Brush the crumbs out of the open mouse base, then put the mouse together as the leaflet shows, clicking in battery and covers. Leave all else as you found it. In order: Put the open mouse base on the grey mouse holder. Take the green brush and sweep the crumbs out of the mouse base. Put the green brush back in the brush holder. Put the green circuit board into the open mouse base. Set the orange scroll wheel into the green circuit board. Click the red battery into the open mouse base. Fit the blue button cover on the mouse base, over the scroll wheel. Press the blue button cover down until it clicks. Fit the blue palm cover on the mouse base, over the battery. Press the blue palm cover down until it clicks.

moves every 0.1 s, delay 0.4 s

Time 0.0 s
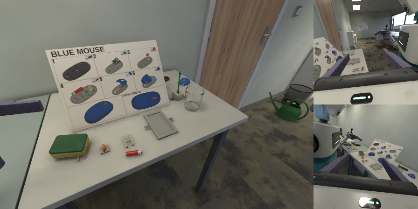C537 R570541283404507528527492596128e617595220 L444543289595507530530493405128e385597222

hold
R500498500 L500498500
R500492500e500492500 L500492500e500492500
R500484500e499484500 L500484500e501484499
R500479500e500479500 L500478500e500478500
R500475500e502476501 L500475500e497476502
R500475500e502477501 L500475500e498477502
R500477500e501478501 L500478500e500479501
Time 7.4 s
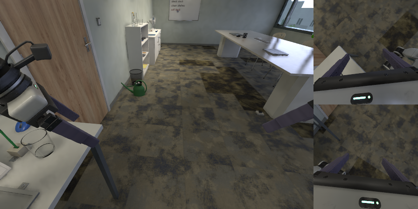C537 R590567317487591541595500531128e634552242 L448573316530590530571500429128e376557265

B561500500
B564500500
B566500500
B566500500
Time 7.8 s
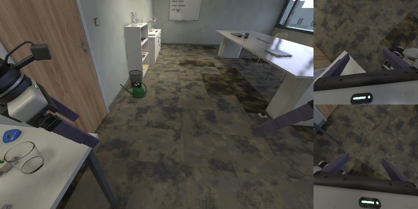C537 R590567316487591540595500531128e634552242 L448573316530590530571500429128e375557265

B564500500
B560500500
B555500500
B548500500
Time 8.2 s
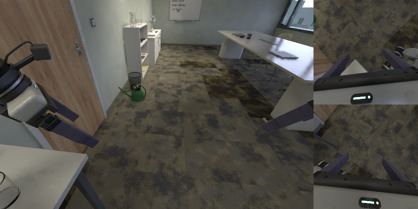C537 R590567316487591540595500531128e634552241 L448573316530590530571500429128e375557264

B541500500
B532500500
B522500500
B512500500
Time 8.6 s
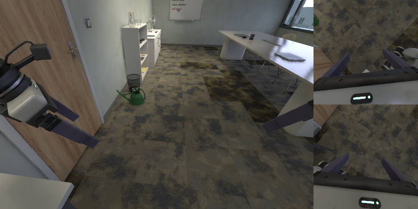C537 R590567316487591540595500531128e634552241 L448573315530591530571499429128e375556264

B504500501
B500500504
B500500509
B502500514
